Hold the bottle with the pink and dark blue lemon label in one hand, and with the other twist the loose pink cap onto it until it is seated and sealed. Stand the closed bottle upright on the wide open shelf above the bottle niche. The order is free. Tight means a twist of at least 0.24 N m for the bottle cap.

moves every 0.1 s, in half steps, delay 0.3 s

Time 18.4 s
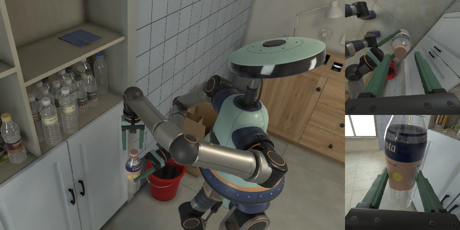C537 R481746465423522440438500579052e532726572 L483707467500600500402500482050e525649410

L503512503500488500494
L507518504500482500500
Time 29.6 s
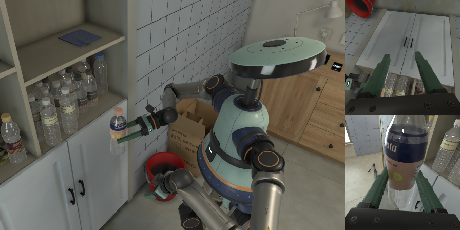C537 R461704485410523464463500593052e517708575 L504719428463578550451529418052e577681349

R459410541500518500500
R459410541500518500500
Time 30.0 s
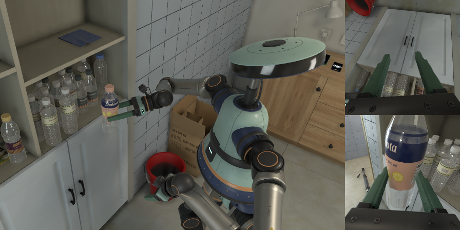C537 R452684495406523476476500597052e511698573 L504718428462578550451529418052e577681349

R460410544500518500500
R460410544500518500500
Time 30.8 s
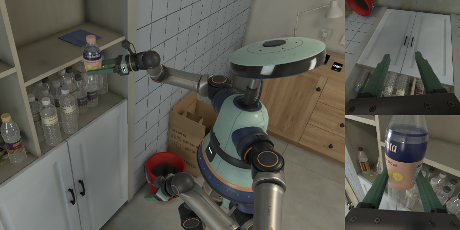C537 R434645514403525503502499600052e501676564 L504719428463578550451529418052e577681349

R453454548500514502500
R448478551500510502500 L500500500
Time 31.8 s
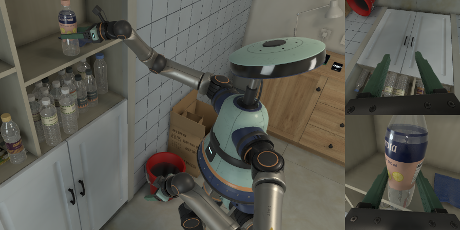C537 R406628540406525524525499597052e499664559 L504719428463578550451529418052e577681349

R489500510
hold
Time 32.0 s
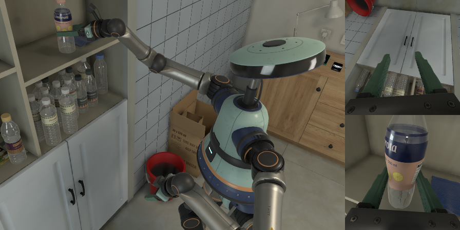C537 R401629545407525527528500596052e499663558 L504719428463578550451529418052e577681349

hold
R500506500
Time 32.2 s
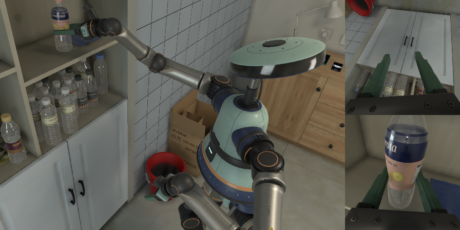C537 R399628547407524528528500596052e499663558 L504719428463578550451529418052e577681349

R502512500
R502520500
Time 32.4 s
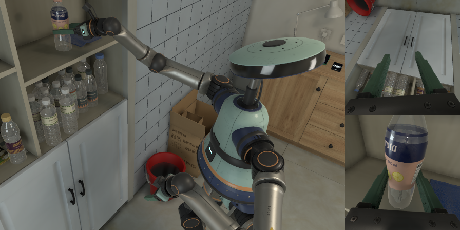C537 R399629547407524527528500596052e499663558 L504719428463578550451529418052e577681349

R500522500
R500520498
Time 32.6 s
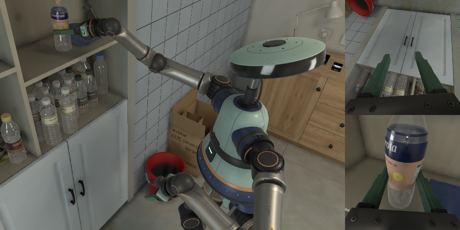C537 R399629547407524527528500596052e499664559 L504719428463578550451529418052e577681349

R500514500502500500500
R500510500
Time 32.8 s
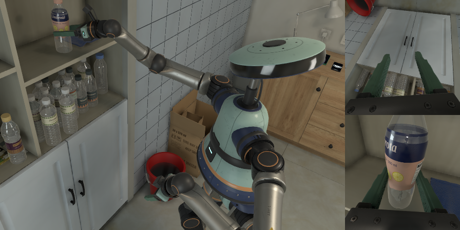C537 R400632547407524527528500596052e499665560 L504719428463578550451529418052e577681349

R500508500
hold
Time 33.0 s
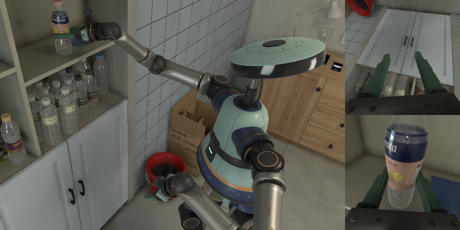C537 R400634547407524528528499596052e500667560 L504719428463578550451529418052e577681349

hold
R500502500500500500525
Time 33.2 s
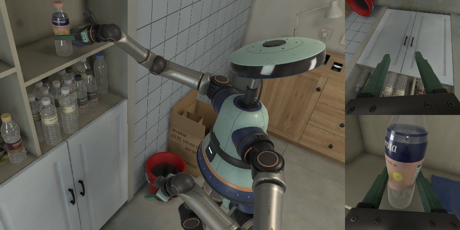C537 R400635547407524528528499596052e500667561 L504719428463578550451529418052e577681349

hold
hold
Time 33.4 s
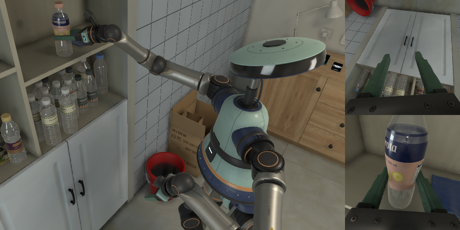C537 R400635547407523528528499596052e500667561 L504719428463578550451529418052e577681349

R500500500
hold
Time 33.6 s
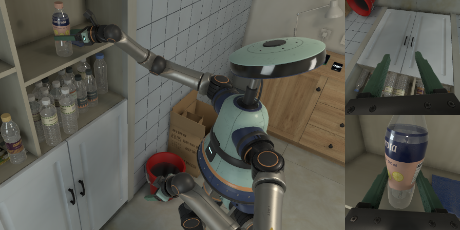C537 R400635547407523528528499596062e500668561 L504719428463578550451529418052e577681349

hold
R504500499
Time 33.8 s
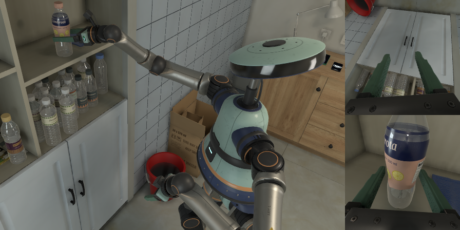C537 R400635547407523528528499596077e500668561 L504719428463578550451529418052e577681349

R511498497
R525498492
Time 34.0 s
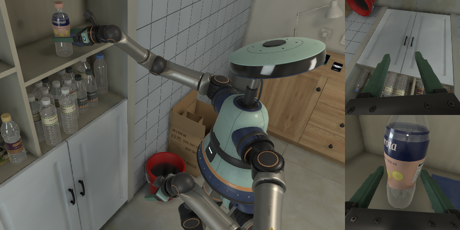C537 R400635547407523528528499596077e500668561 L504719428463578550451529418052e577681349

R538500489
R551500486
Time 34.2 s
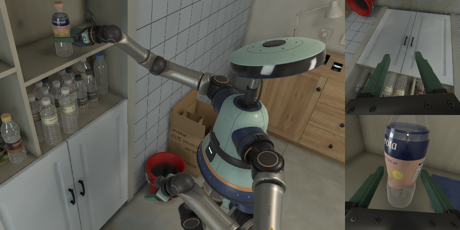C537 R401635547407523528528499596077e500668561 L504719428463578550451529418052e577681349

R560498484
R566496481
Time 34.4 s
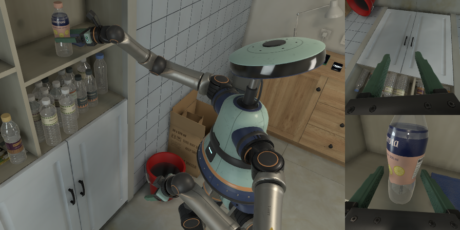C537 R405635545407523528528499596077e500669563 L504719428463578550451529418052e577681349

R566496481
R558496483
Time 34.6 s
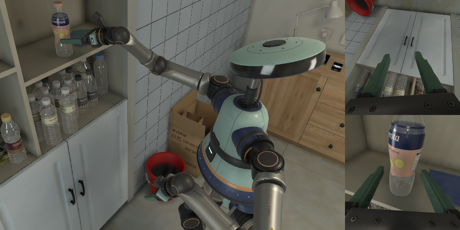C537 R411634543407523528528499596077e501670565 L504719428463578550451529418052e577681349

R540498489
R522498493
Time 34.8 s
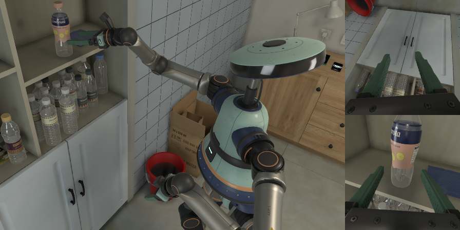C537 R419634541407523527528499596077e502670567 L504719428463578550451529418052e577681349

R509500496
hold
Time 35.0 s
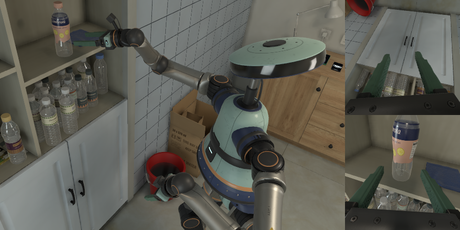C537 R424633540407523528528499596077e503670568 L504719428463578550451529418052e577681349

R500500500
hold
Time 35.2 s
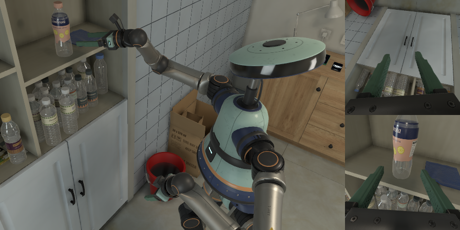C537 R425633539407523528528499596077e503670568 L504719428463578550451529418052e577681349

hold
hold
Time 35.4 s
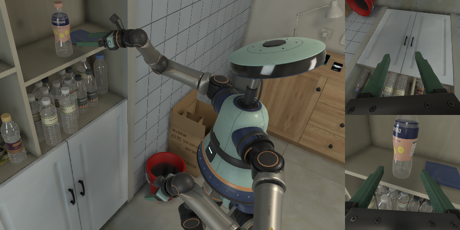C537 R425633539407523528528499596077e503670568 L504719428463578550451529418052e577681349

hold
hold
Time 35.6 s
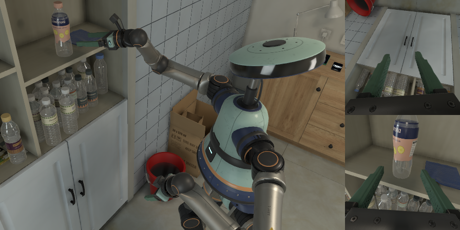C537 R425633539407523528528499596077e503670568 L504719428463578550451529418052e577681349

hold
hold
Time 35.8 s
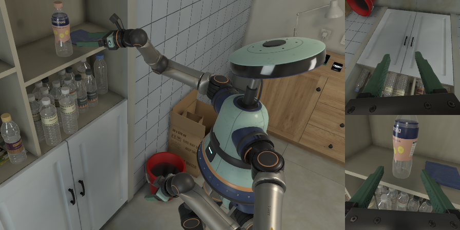C537 R425633539407523528528499596077e503670568 L504719428463578550451529418052e577681349

hold
hold
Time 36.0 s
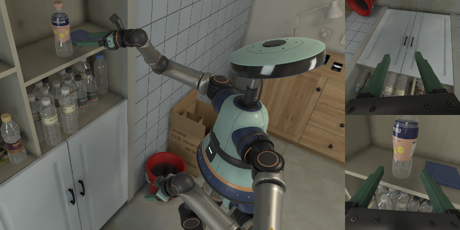C537 R425633539407523528528499596077e503670568 L504719428463578550451529418052e577681349

done
